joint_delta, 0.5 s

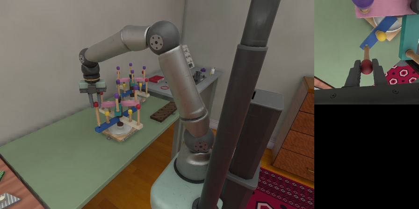R joints -30 19 -25 95 9 68 47, 526 87 237, -1 1 -100, -70 -71 0, 21. Torso joints 464. Base. Camera -98 526 618, 48 -75 -46, -83 -55 4

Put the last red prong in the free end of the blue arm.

R499500501509500486500479 B500500500
